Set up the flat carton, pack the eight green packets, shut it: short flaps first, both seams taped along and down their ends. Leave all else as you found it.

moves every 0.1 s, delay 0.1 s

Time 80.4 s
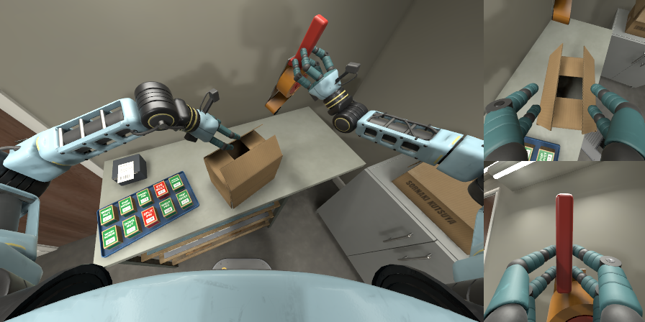C555 R544550378438452563574494567015t518484630i519515631m481515630r481484630e616556281 L487589340547577544569499427075t519546631i519455631m481455632r481546631e395563283 E500555

B497517480
B499508491
hold
hold
hold
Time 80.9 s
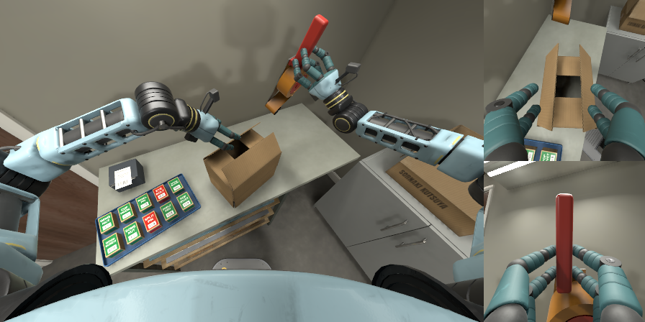C555 R544550378439452563574494567015t518484630i519515631m481515630r481484630e614556278 L486589340547577544569500427075t519546631i519455631m481455632r481546631e393563283 E500555

hold
hold
hold
hold
hold
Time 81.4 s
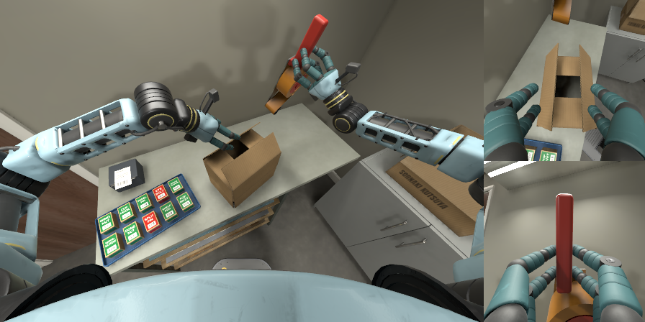C555 R544550378439452563574494567015t518484630i519515631m481515630r481484630e614556278 L486589340547577544569500427075t519546631i519455631m481455632r481546631e393563283 E500555

R500512505496501495500 L499510494500501500500
R500526512490501491500 L497521490
R499538517486501487500 L495531486501502500500
R498542518485501486500 L494535486501502500500
R495543512488501489500 L495537488
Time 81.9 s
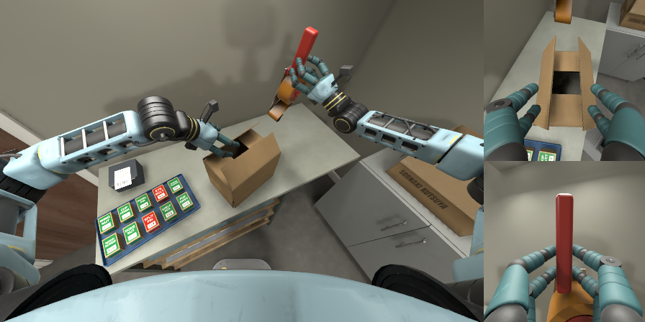C555 R544562383434469569573494568015t518484630i519515631m481515630r481484630e613556279 L485598336548576543567500426075t519546631i519455631m481455632r481546631e390566280 E500555

R492541504492501492500 L496539492
R490540495496501496500 L498539495
R488539490e493514505 L499540497
R487538487e492516505 L499540497
R486537487t500529485m499457465r499544465e492516504 L500540498r500499500
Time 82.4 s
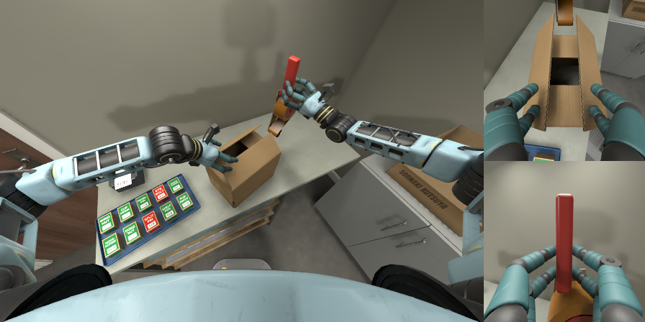C555 R541578383433479571574494567015t518484630i519515631m481515630r481484630e611560281 L485613335548576543567500426075t519546631i519455631m481454631r481547631e390571276 E500555

R485531486e493515503 L499535498m500501500r500498500
R485524487 L499528499
R486515488498501501500 L499519499m500501500
R487508489496501504500
R490502491493502507500
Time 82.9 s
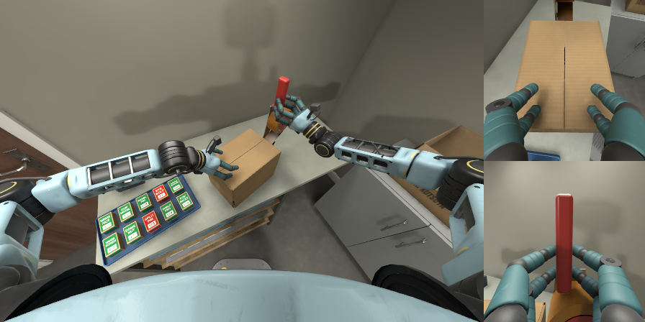C555 R535589379434479572574496567015t519484630i519515631m481515630r481484630e609566282 L485623335548576543567500425075t519546631i519455631m481455631r481544631e391575276 E500555

R493500494491503510500
R493499495489504512500t501530484i499456465m499456464r499543466 Lr500501501
R493498495489504513500r499541468 Lr500502501
R493496495489503513500i499456465m499453463r499539469
R493493495490502512500i499456465r499537471
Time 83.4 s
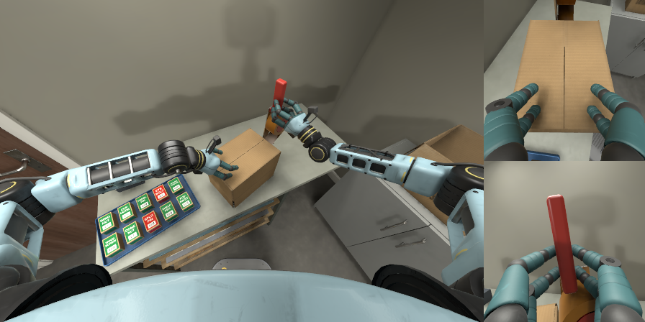C555 R533590377442479579577515561015t517484630i519515631m481521631r481490628e609569280 L485623335548576543567500425075t519546631i519455631m481455631r481544631e390575276 E500555

R492485494493501508500i499455465m499450462r499535472 Lr500503501
R492478494496500504500i499455465m499449462r499533475
R493473494499499501500
R494473495501498499500 Lm500499501r500503501
R496479496505497495500i499455464m499448461r499532476
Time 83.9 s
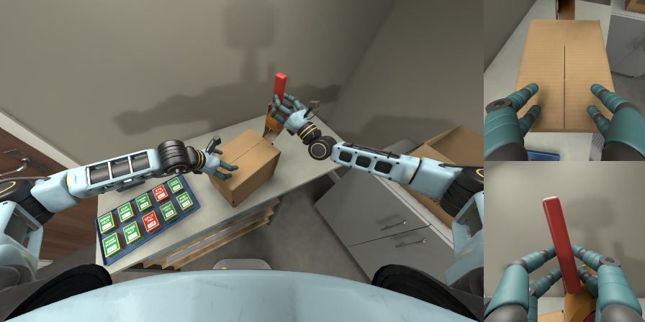C555 R532583375443480580578517560015t517484630i519515631m481523632r481492628e611568279 L484623335548577543567500425075t519546631i519455631m481455631r481544631e390575276 E500555

R498485497508496490500e504488500 Lr500504501
R500489497511495487500i499455464m499449461r499533476
R500490497512494485500i499455463m499450461r499535474
R495490492512496485500i499455463m499451459r499537472
R489488488512497486500i499455463m499453461r499540470 L499509499r500504501
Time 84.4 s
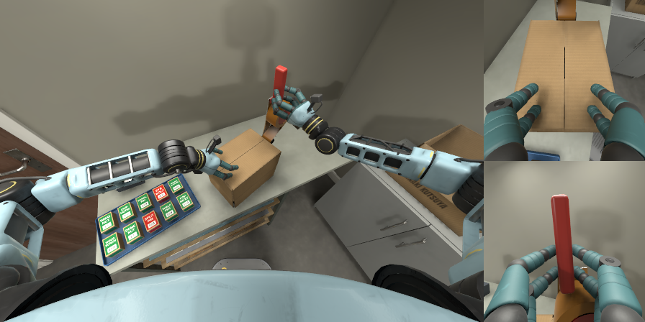C554 R531577374434479572575491566015t519484630i519515631m481517630r481486630e613563278 L485622335548576543567500425075t519546631i519455631m481455631r481545631e391575276 E500555

R484488483512498487500i499455464m499454462r499541469 Lm500498501r500505501
R481489482512498488500i499456465m499455463r499541469
R480493482510499488500i499456465m499455463r499541469 Lm500497500r500505500
R478497482509499489500i499456465m499455463r499541469
R478500481509500490500i499456465m499455463r499541469
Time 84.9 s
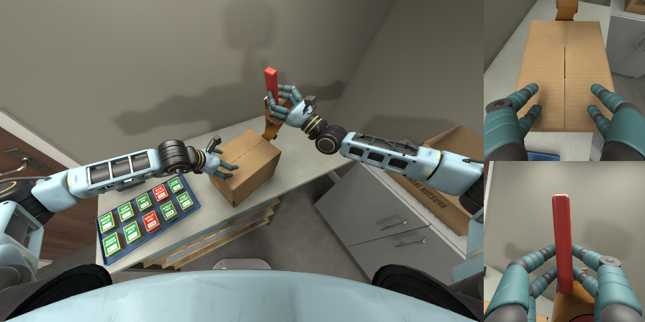C554 R524574367429481568570468564015t519484630i519515631m481516630r481486630e614562277 L485622335548576543567500425075t519546631i519455631m481456631r481545632e391575276 E500555

R477501480508500492500i499456465m499455463r499541469 Lm500496500
R478504481505501496500i499456465m499455463r499541469 Lr500505500
R478507482501502500500i499456465m499455463r499541469e495508504
R477507481499502502500i499456465m499455463r499541469 Lm500495500
R475505480499501502500i499456465m499455463r499542469 L498508500
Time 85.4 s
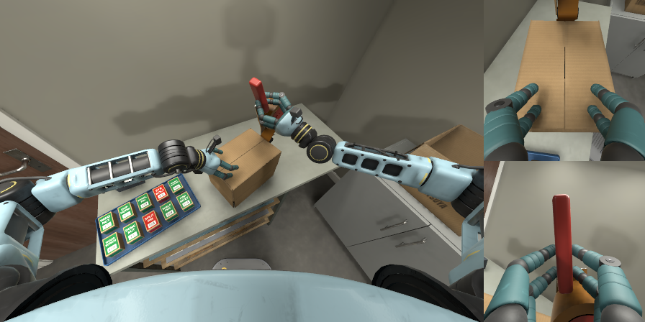C554 R515576359429480568569461561015t519484630i519515631m481516630r481485630e613566278 L485622335548576543567500425075t519546631i519455631m481456631r481545631e391575276 E500555

R474503479i499456465m499455463r499542469 L498505501r500506500
R473502478i499456465m499455463r499541470 L496499502
R472502477i499456465m499455463r499541470 L494487506m500494500
R473502477i499456465m499455463r499541470 L491476511500500500500
R474501476i499456465m499454463r499541470 L491473520499500498500m500499500r500499500
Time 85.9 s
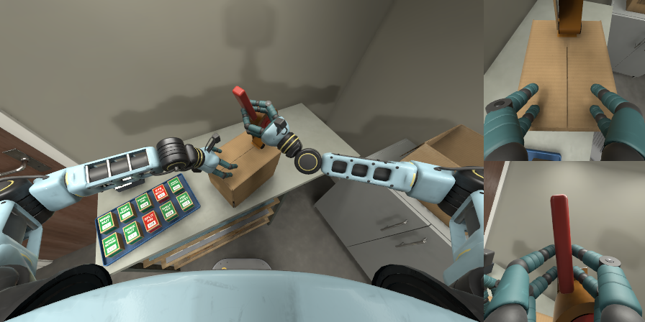C555 R504576349430480568570461560015t519483631i519514631m481517630r481486630e610569280 L483619337548577543567500426075t519546631i519455631m481451631r481550631e390573276 E500555

R476501476500500501500i499456465m499454463r499540470 L491481528497500497500m500503500r500496500
R478501477i499456465m499454462r499540470 L491492536496500496500
R479501480i499456465m499454462r499540470 L491498542495500496500
R479501480i499456465m499454463r499540471 L491502544495500495500
R478501480i499456465m499454463r499540471 L492504543495500495500
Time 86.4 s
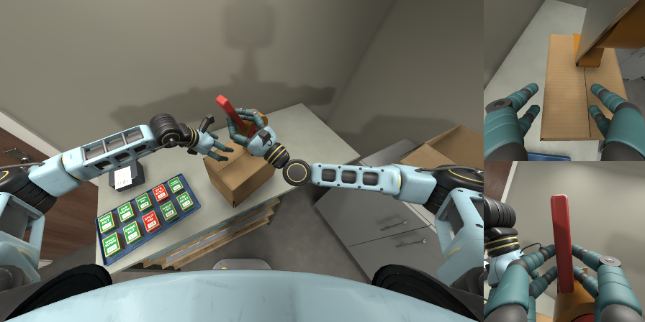C555 R495576342430480568570461560015t519483631i519514631m481517630r481486630e606571283 L480615350551577538566493426075t519546631i519455631m481454631r481546631e392571279 E500555

R478501479i499456465m499454463r499540471e485507510 L493510535
R477501478i499456465m499454462r499540471e483507511 L494517525498500497500
R477501477i499456465m499454462r499540471 L496525514
R478501478i499456465m499454462r499540471 L498529506
R484501484i499456465m499454462r499540471 L500522500
